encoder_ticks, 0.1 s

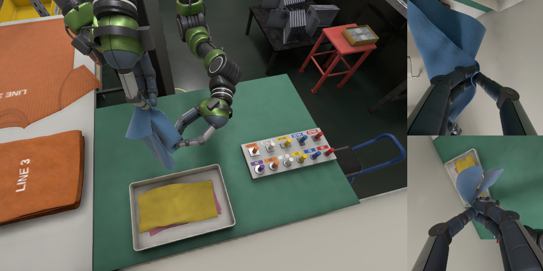R joints -35 39 110 -37 -100 -150, 599 44 385, 28 3 -96, -93 27 -26, 0, tips 0 -6 146, 12 6 148, -12 5 148. L joints 5 2 108 48 -36 -141, 633 92 251, 47 -87 -15, 88 47 2, 0, tips 0 4 147, 12 -5 147, -12 -7 148. Torso joints 636. Base. Camera 861 95 707, -45 11 -89, 24 97 0
1644,2488,3298,1626,906,337,0,0,-6,146,12,6,148,-12,5,148,2102,2069,3276,2595,1635,442,0,0,4,147,12,-5,147,-12,-7,148,636,0,0,2048

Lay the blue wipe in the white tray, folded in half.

1665,2459,3341,1655,912,366,0,0,10,137,12,-9,141,-12,-9,141,2116,2079,3311,2525,1588,465,0,0,-14,137,12,8,141,-12,8,140,636,0,0,2048
